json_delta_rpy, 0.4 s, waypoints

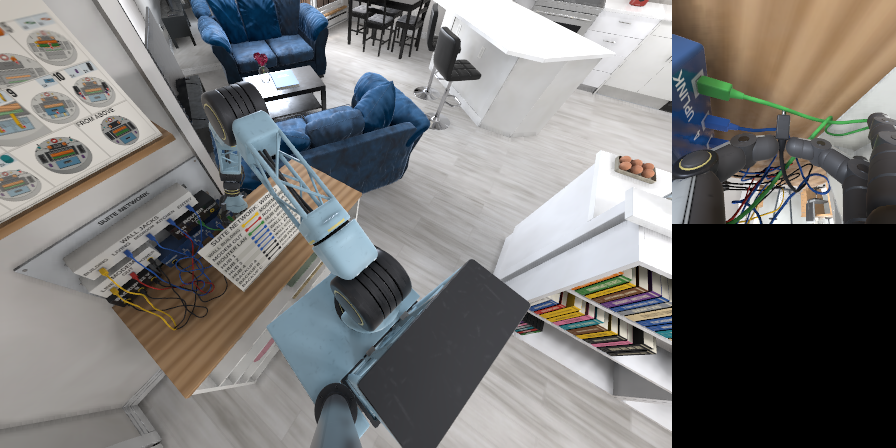R 737 158 902, -23 43 -87, -86 -51 -2, 7, tips 0 -18 158, 30 105 172, 0 13 160, -30 99 174. Base. Camera -7 158 1808, 41 -35 -84, -65 -76 0

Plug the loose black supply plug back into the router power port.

{"arm": {"position": {"x": 0.5, "y": -0.7, "z": 3.3}, "rotation": {"roll": -0.2, "pitch": -0.1, "yaw": 0.3}, "grip": 0.00, "thumb": {"thumb_x": 0.0, "thumb_y": 8.6, "thumb_z": -5.1}, "index": {"index_x": 0.0, "index_y": -4.9, "index_z": 2.3}, "middle": {"middle_x": 0.0, "middle_y": -13.1, "middle_z": -8.1}, "ring": {"ring_x": 0.0, "ring_y": -4.2, "ring_z": 1.9}}}
